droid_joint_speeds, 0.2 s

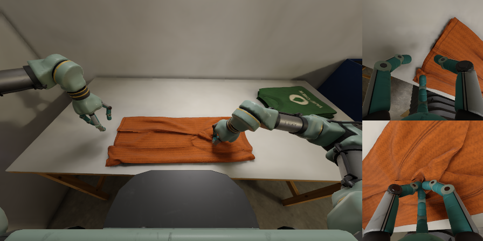R joints 69 48 -76 134 -151 105 22, 430 -164 836, 30 15 -94, -84 -42 -34, 1, tips 0 -9 144, 7 3 144, -8 2 144. L joints 114 60 -117 106 -110 96 -17, 462 354 904, 0 0 -100, 86 -50 0, 55, tips 0 36 147, 31 -18 147, -30 -17 146. Torso joints 286. Base. Head 0 48. Camera 104 1 1320, 67 0 -74, 0 -100 0

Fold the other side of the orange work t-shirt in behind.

[0.00, 0.00, 0.00, 0.00, 0.00, 0.00, 0.00, 1.00, 0.000, -0.036, 0.026, 0.045, 0.027, 0.041, -0.038, 0.023, 0.040, 0.00, 0.00, 0.00, 0.00, 0.00, 0.00, 0.00, 0.61, 0.000, 0.000, 0.000, 0.000, 0.000, 0.000, 0.000, 0.000, 0.000, 0.000, 0.000, 0.000, 0.00, 0.00, 0.00]
